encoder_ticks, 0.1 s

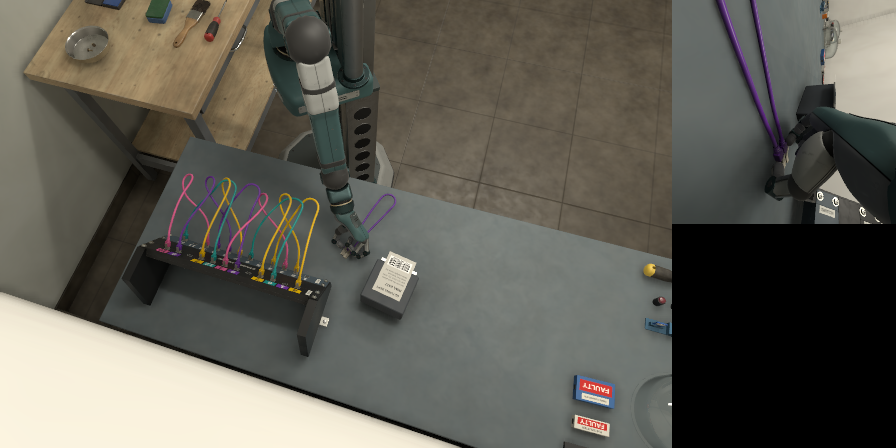R joints -87 51 110 -31 -53, 107 593 841, 50 35 -79, -60 80 -2, 19, tips 17 24 108, 17 70 107, 7 45 63. Torso joints 672. Base. Camera 202 1003 2090, -7 -37 -93, -95 31 -5
1056,2624,3304,1697,1445,19,17,24,108,17,70,107,7,45,63,672,0,0,2048

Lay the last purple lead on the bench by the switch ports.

1056,2624,3304,1697,1445,23,17,21,106,16,73,107,7,44,69,672,0,0,2048
